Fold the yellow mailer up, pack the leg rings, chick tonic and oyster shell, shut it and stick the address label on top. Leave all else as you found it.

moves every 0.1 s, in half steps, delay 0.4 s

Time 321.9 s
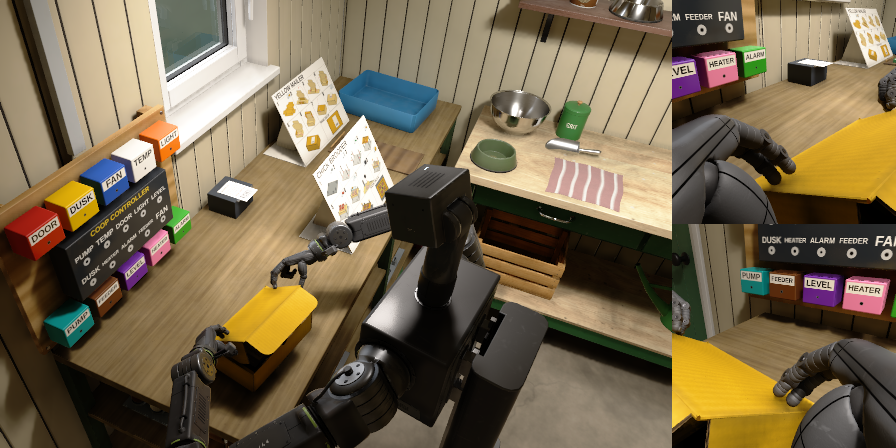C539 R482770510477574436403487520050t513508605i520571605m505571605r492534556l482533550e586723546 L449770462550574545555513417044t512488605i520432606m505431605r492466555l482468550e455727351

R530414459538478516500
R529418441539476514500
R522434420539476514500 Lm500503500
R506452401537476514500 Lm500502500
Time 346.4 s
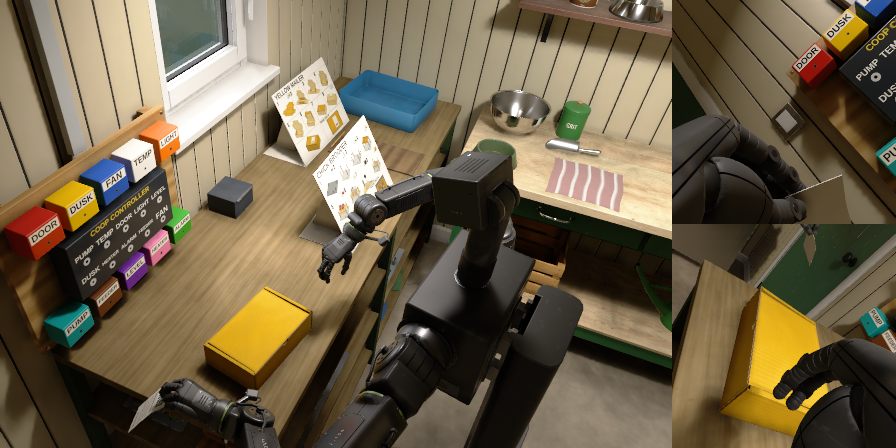C539 R513761513493600495419492441044t513511604i520567605m505568605r492534556l482533550e602710562 L426752414421554528551584482000t513466604i520456605m505455605r491465549l482466545e494708338

hold
R497498497 L511498511503504500500
R491502503 L522498534504508499500
R480504506 L538496567506514497500
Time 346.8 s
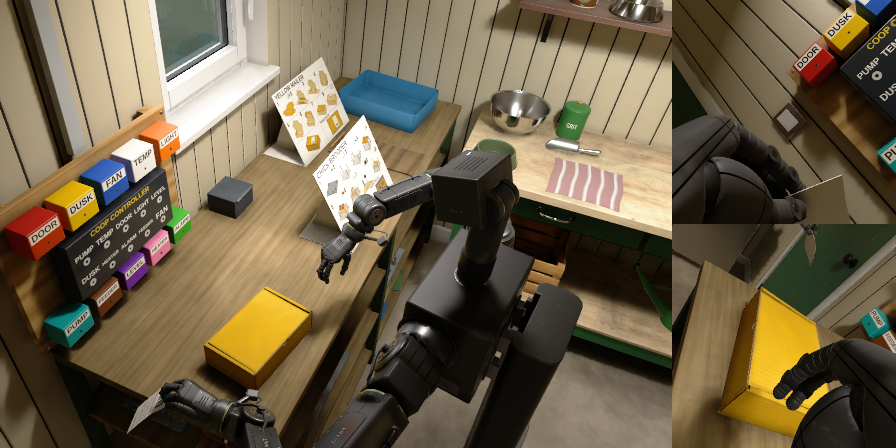C539 R513761514493600495420491441044t513511604i520567605m505568605r492534556l482533550e601710561 L426752415421554528551584482000t513466604i520456605m505455605r491465549l482466545e494708337

R470508507 L552494589509520497500
R458508508 L559494602510522496500
R452510508 L563496607513524496500
R448510510 L564496608513524496500
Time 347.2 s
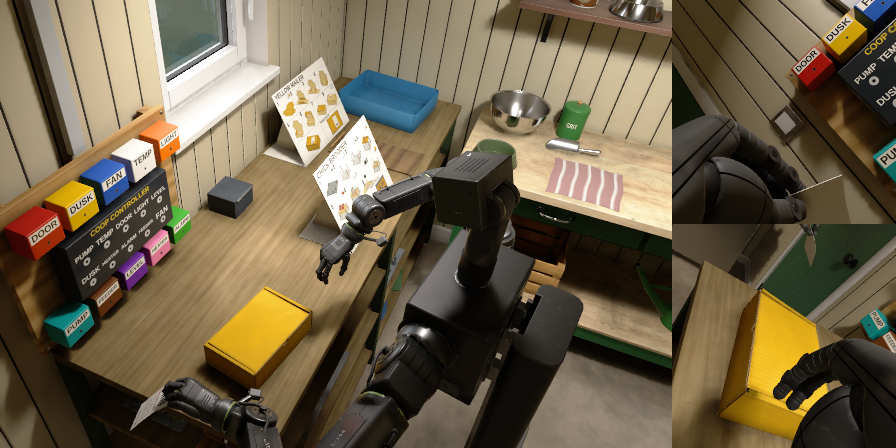C539 R512761513493600495420491441044t513511604i520567605m505568605r492534556l482533550e600710561 L428752417422554531551584482000t513466604i520456605m505455605r491465549l482466545e494709337

R448510510 L564494608513526496500
R446510511 L564494608513526496500
R446510511 L563494607513526496500e478564555
R448510510501500501500 L564494608511524497500e477564562
